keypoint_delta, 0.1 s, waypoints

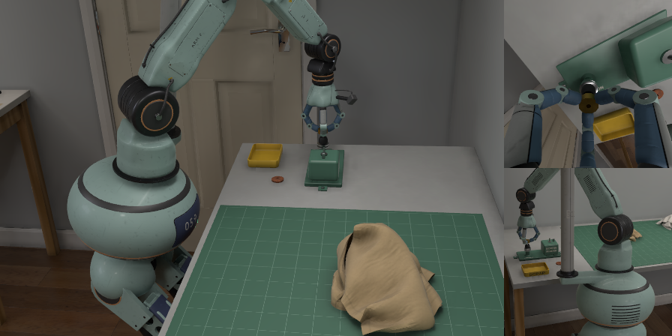R 166 684 1616, 0 100 0, -91 0 -42, 22, tips 0 -19 131, 17 9 131, -17 9 131. Base. Camera 1549, -2 44 90, 100 5 0

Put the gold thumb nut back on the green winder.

R500506500487500494513500506t500503498i494497497m505498497 B500500500
